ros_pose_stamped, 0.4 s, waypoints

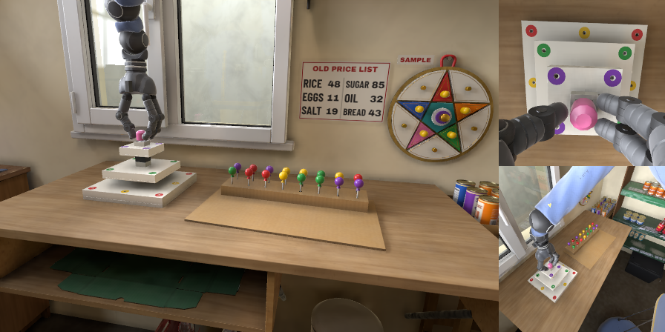R 774 2 1034, -1 0 -100, -6 -100 0, 30, tips 0 -27 177, 15 26 178, -15 26 178. Base. Camera -104 -498 1196, 95 18 -26, 19 -98 2
pose: {position: {x: 0.7736, y: 0.0025, z: 1.0335}, orientation: {x: 1.000, y: -0.029, z: -0.003, w: 0.001}}
gripper: {position: 0.0301}
thumb: {thumb_x: 0.0000, thumb_y: -0.0270, thumb_z: 0.1768}
index: {index_x: 0.0152, index_y: 0.0256, index_z: 0.1784}
middle: {middle_x: -0.0152, middle_y: 0.0256, middle_z: 0.1778}
base: {forward: 0.0000, left: 0.0000, turn_left: 0.000}

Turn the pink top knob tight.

pose: {position: {x: 0.7728, y: 0.0023, z: 1.0348}, orientation: {x: 0.927, y: 0.374, z: -0.002, w: -0.002}}
gripper: {position: 0.0299}
index: {index_x: 0.0152, index_y: 0.0255, index_z: 0.1785}
middle: {middle_x: -0.0152, middle_y: 0.0248, middle_z: 0.1777}
